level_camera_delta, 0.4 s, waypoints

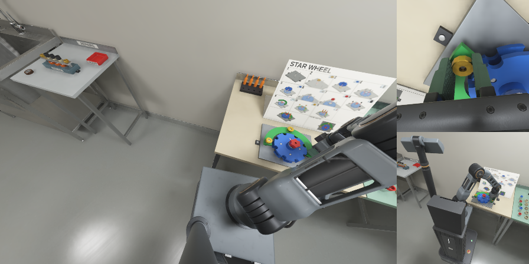R 529 575 228, 0 100 0, -90 0 -44, 27. Base. Head 12 60. Camera 638, 0 87 50, 100 0 0

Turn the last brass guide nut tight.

R500500500500606500473 B500500500
